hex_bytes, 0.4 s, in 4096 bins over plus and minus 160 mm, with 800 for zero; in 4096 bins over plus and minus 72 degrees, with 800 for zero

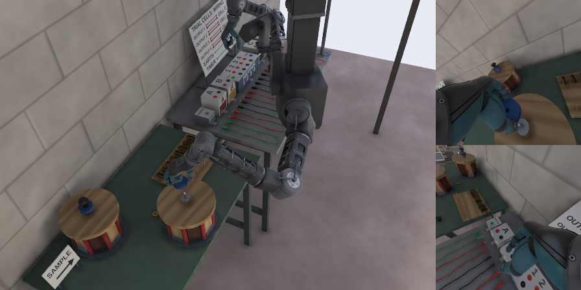R 21 1097 1786, 41 88 -24, -91 38 -14, 13, tips 15 27 125, 15 66 126, 6 43 74, -10 40 66. L -209 1152 963, 0 100 0, 100 0 4, 49, tips 14 -18 126, 25 -82 125, 3 -83 125, -10 -41 66. Base. Camera 1434, -4 71 70, 100 6 0

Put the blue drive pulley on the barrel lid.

800800800800800800DDC8008008008008008008008008008008008007998258F9800800800A4A800800800800800800800800800800800800800800800
